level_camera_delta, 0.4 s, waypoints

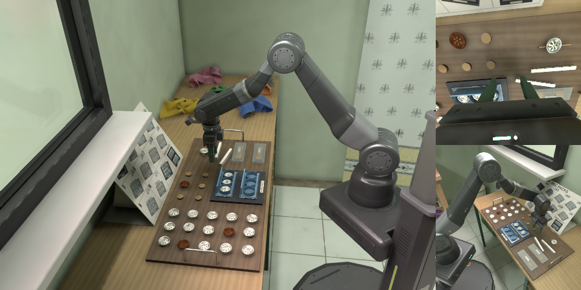R -59 855 1278, 0 100 -1, 16 0 99, 52. Base. Camera 938, -3 53 84, 100 5 0

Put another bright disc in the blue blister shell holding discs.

R462516612500500501500 B500500500
